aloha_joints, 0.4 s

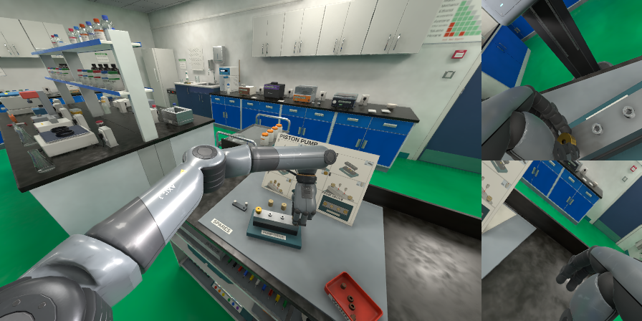R joints 37 125 -45 112 -77 41 -154, 490 -416 221, 0 1 -100, 97 -22 -1, 56, tips 17 11 124, 27 83 125, 6 83 124, -16 83 121. L joints 90 27 -81 62 125 -95 -113, 567 6 107, 10 1 -99, 96 26 10, 11, tips 23 -30 123, 25 -60 125, 6 -55 123, -14 -43 56. Torso joints 605. Base. Camera 134 34 582, 78 34 -52, 40 -92 0
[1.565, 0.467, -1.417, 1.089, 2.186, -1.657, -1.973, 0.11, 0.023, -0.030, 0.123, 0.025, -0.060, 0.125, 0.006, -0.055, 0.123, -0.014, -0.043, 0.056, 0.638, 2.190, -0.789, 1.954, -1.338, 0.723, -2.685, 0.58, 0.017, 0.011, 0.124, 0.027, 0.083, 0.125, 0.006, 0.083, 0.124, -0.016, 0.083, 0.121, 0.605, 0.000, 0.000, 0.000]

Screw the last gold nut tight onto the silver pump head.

[1.560, 0.476, -1.410, 1.102, 2.187, -1.641, -1.930, 0.00, 0.020, -0.071, 0.102, 0.023, -0.032, 0.112, 0.006, -0.041, 0.115, -0.013, -0.043, 0.056, 0.639, 2.194, -0.794, 1.956, -1.334, 0.718, -2.689, 0.58, 0.017, 0.011, 0.124, 0.027, 0.082, 0.125, 0.006, 0.083, 0.124, -0.015, 0.084, 0.121, 0.605, 0.000, 0.000, 0.001]
